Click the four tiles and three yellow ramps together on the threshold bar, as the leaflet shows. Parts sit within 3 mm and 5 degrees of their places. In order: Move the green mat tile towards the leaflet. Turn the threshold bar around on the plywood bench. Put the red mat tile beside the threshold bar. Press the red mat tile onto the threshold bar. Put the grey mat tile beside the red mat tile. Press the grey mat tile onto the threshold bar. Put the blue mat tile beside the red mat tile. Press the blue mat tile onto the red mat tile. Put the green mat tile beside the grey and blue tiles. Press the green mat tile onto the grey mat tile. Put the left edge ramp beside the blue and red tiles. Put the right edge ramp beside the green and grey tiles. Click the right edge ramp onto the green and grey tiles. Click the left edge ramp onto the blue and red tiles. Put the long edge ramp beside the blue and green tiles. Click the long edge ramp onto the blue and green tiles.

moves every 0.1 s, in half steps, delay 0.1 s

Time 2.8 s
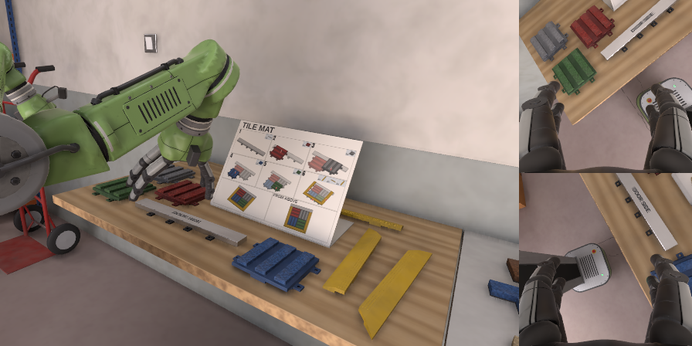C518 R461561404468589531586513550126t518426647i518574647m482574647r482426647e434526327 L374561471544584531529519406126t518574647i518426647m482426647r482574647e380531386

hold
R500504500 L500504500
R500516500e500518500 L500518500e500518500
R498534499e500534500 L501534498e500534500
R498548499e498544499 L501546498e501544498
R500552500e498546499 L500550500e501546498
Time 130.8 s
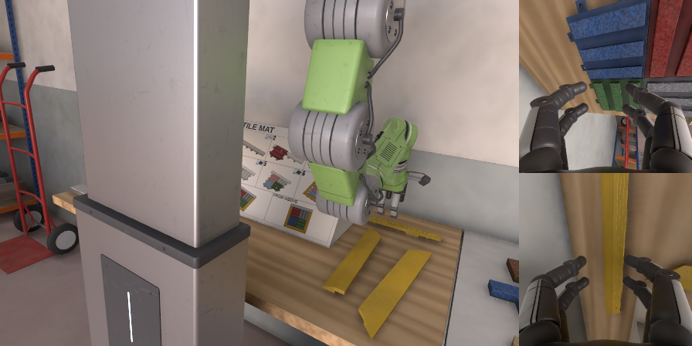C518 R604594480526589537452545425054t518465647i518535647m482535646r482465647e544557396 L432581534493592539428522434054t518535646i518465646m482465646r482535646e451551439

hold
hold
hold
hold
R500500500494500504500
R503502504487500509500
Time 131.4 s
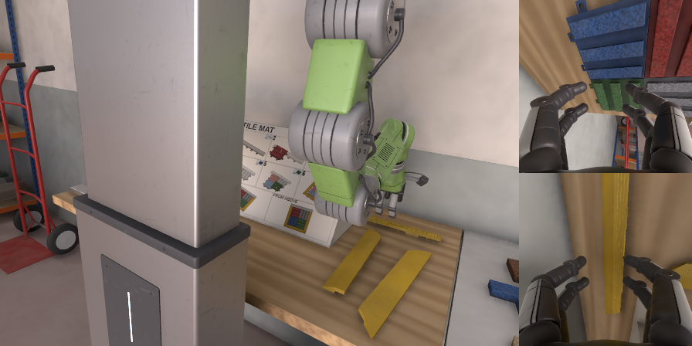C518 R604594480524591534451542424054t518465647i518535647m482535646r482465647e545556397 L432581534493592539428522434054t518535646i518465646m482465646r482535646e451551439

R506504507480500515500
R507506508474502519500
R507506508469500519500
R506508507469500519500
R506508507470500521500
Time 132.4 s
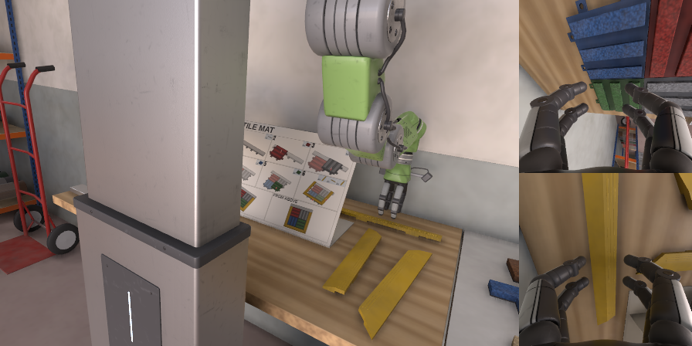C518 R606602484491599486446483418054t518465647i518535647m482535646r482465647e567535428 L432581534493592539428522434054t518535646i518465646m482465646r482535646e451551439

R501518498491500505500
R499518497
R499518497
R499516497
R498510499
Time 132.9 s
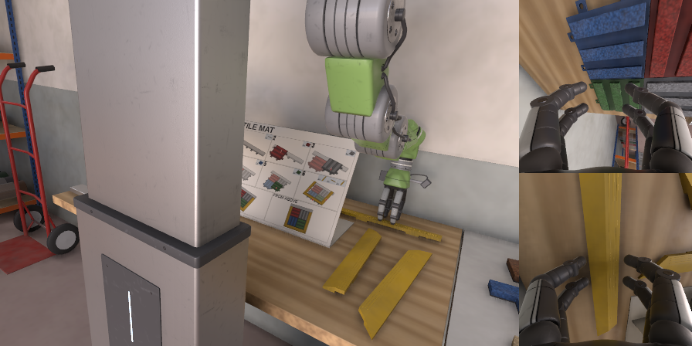C518 R606606484490598483446480418054t518465647i518535647m482535646r482465647e569533431 L432581534493592539428522434054t518535646i518465646m482465646r482535646e451551439

R500506500
R501502498
hold
hold
Rt500503500i500497500m500497500r500503500
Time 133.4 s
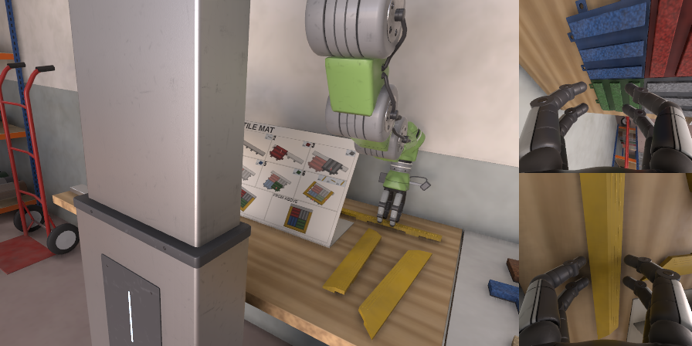C518 R606607484490598484446481418053t518466647i518534647m482535646r482466647e569534431 L432581534493592539428522434054t518535646i518465646m482465646r482535646e451551439

Rt500508500i500492500m500492500r500508500
Rt500512500i500488500m500488500r500512500
Rt500512500i500488500m500488500r500512500
Rt500503499i500496499m500496499r500505499
Rt500507498i500489497m500489497r500511497
Rt500506497i500488496m500488496r500512496
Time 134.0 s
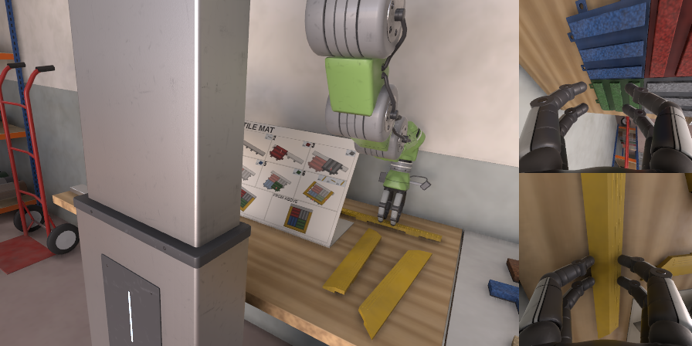C518 R606607484490598484446481418032t518477646i518525647m482525647r482475647e569534431 L432581534493592539428522434054t518535646i518465646m482465646r482535646e451551439

Rt500507498i500487496m500487496r500513496
R498498499t500508498i500485496m500486496r500515496
R499496497i500484495m500484495r500516495
R499496497t500510497i500483495m500483495r500517495
R499494497t500511496i500482494m500482494r500519494
R499492497t500512496i500480494m500481494r500521494
R499490497t500513496i500479493m500479493r500522493
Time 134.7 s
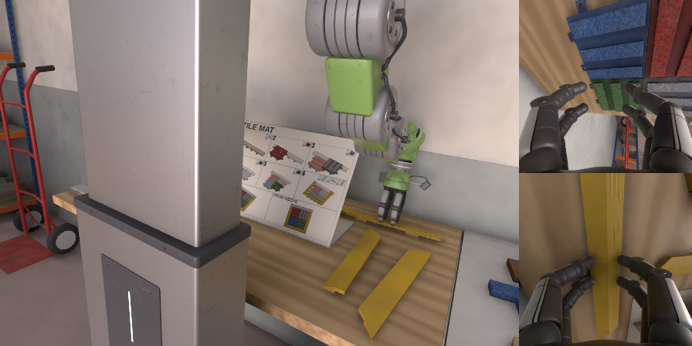C518 R606606484490598484446481418031t518478646i518525647m482525646r482475647e569534431 L432581534493592539428522434054t518535646i518465646m482465646r482535646e451551439

R499488497
R498478499
R498468499
R499460497
R499456497
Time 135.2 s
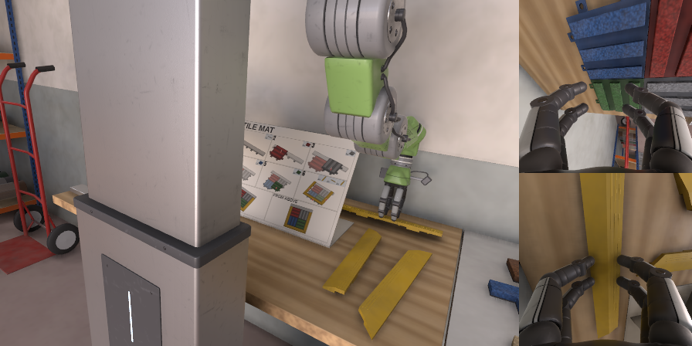C518 R606601484490598484446481418031t518477646i518524647m482525647r482475647e568532430 L432581534493592539428522434054t518535646i518465646m482465646r482535646e451551439

R499458497
R500464500
R499474497
R499482497
R499490497
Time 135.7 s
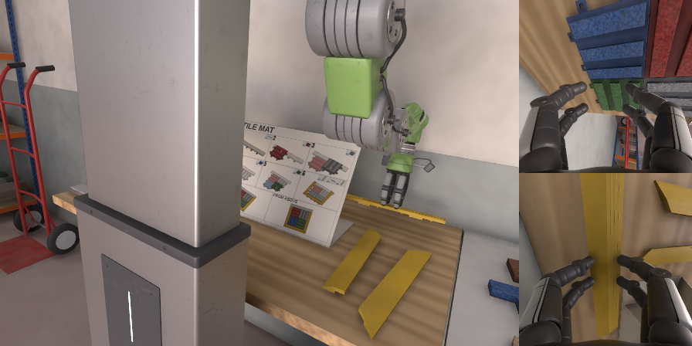C518 R606592484490598484446481418031t518477646i518524647m482525647r482475647e568530430 L432581534493592539428522434054t518535646i518465646m482465646r482535646e451551439

hold
hold
R502496492500508500500e502508496 Le499498502
R503496484499516497500
R505498471497526496500
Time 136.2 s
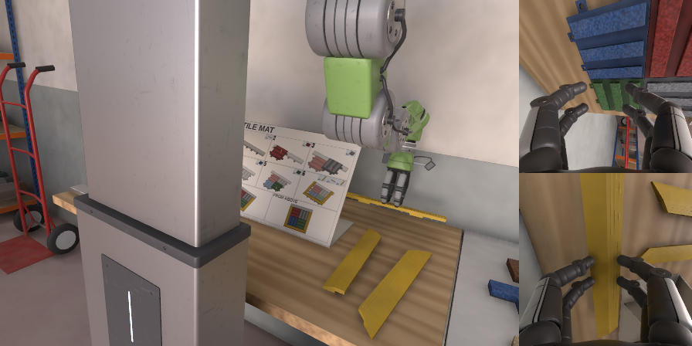C518 R607592482490598484441481421031t518477646i518524647m482525647r482475647e568531429 L432581534493592539428522434054t518535646i518465646m482465646r482535646e451551439

R507498461496536494500
R509498451494546493500
R510496445494550493500
R511498443494554493500
R511498443493554490500
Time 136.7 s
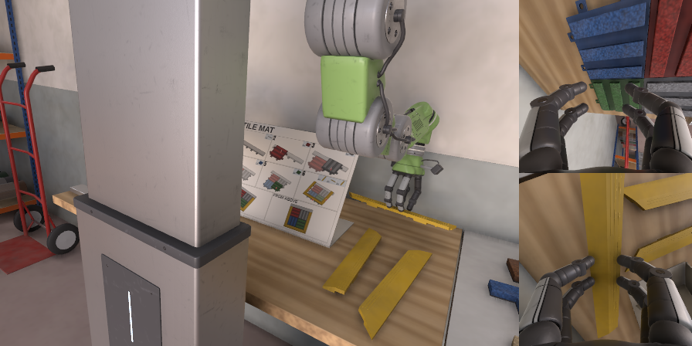C518 R609591471489598484416483449031t518477646i518524647m482525647r482475647e566533420 L432581534493592539428522434054t518535646i518465646m482465646r482535646e451551439

R511498443493554490500
R511498443494554493500
R510498445494554493500
R510498445493554492500
R511498443493554492500
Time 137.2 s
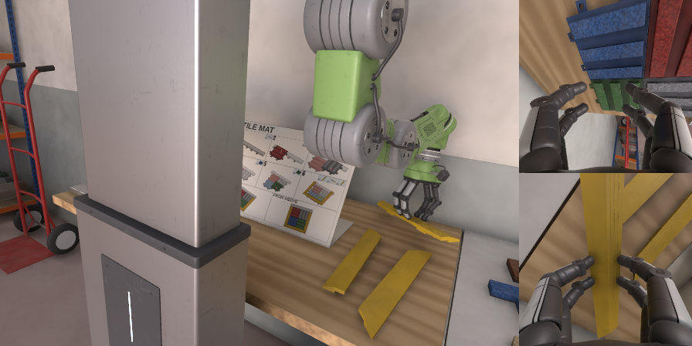C518 R612591457489598485401489498031t518477646i518524647m482525647r482475647e564533411 L432581534493592539428522434054t518535646i518465646m482465646r482535646e451551439

R511498443493554492500
R511498443493554492500
R511498443493552490500
R510498445493552490500e491506472 Le500498500
R510498445494554493500
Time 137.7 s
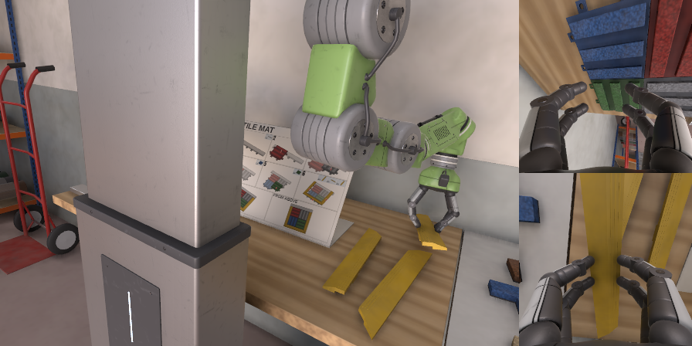C518 R615591440490598484414499551031t518477646i518524647m482525647r482475647e561534402 L432581534493592539428522434054t518535646i518465646m482465646r482535646e451551439

R511498443494554493500
R511498443493554492500
R511498443493554492500
R510498445493554490500
R510498445493554490500
